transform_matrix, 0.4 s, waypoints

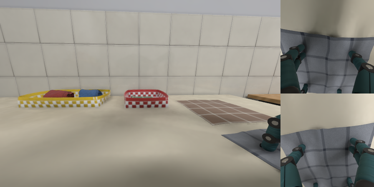R 274 -441 796, 0 -1 -100, -100 3 0, 114, tips 0 -66 145, 12 65 147, -12 65 147. L 270 -276 796, 0 0 -100, 100 8 0, 113, tips 0 65 146, 12 -65 147, -12 -65 147. Base. Head -3 12. Camera 185 -4 934, 98 -5 -21, -5 -100 0
right matrix: -0.035 -0.999 -0.002 0.274 -0.999 0.035 -0.007 -0.441 0.007 0.002 -1.000 0.796; gripper: 0.114; thumb: 0.000 -0.066 0.145; index: 0.012 0.065 0.147; middle: -0.012 0.065 0.147
left matrix: -0.084 0.996 0.000 0.270 0.996 0.084 0.003 -0.276 0.003 0.000 -1.000 0.796; gripper: 0.113; thumb: 0.000 0.065 0.146; index: 0.012 -0.065 0.147; middle: -0.012 -0.065 0.147
base: 0.000 0.000 0.000
head: -0.051 0.210

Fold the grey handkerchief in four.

right matrix: -0.036 -0.999 -0.008 0.274 -0.999 0.036 -0.007 -0.441 0.007 0.007 -1.000 0.794; gripper: 0.121; thumb: 0.000 -0.072 0.145; index: 0.012 0.070 0.147; middle: -0.012 0.069 0.146
left matrix: -0.084 0.996 0.004 0.270 0.996 0.084 0.004 -0.276 0.004 0.004 -1.000 0.794; gripper: 0.118; thumb: 0.000 0.069 0.145; index: 0.012 -0.069 0.147; middle: -0.012 -0.069 0.147
